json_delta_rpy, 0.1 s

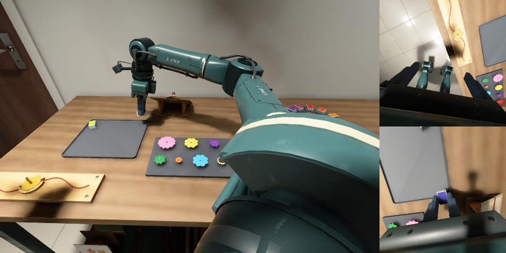R 541 -403 70, 14 12 -98, 62 -79 -1, 21. L 462 4 225, 0 0 -100, 0 -100 0, 110. Base. Head -54 37. Camera 80 -70 398, 47 -65 -60, -81 -59 0

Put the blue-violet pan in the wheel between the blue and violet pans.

{"right": {"position": {"x": -20.7, "y": -13.5, "z": 0.3}, "rotation": {"roll": -0.4, "pitch": -0.1, "yaw": -0.8}, "grip": 0.16}}
